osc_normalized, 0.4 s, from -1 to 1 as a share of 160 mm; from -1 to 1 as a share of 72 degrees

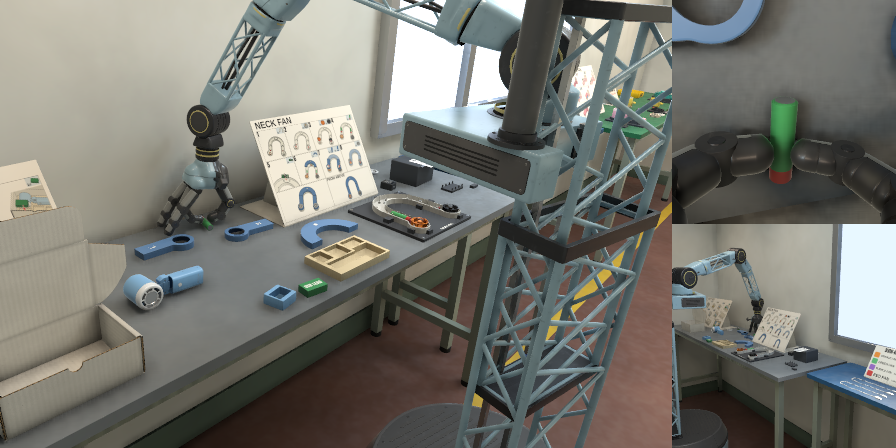R 709 399 13, 1 6 -100, 3 100 6, 11, tips 0 -19 157, 30 108 170, 0 15 158, -30 106 171. Base. Camera -572 961 626, 72 -57 -40, -59 -80 7

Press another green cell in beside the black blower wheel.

[-0.023, -0.027, 0.086, -0.001, 0.000, -0.014, 0.91, 0.000, 0.000, 0.000, 0.000, -0.015, 0.007, 0.000, -0.007, 0.000, 0.000, -0.017, 0.006, 0.000, 0.000, 0.000]
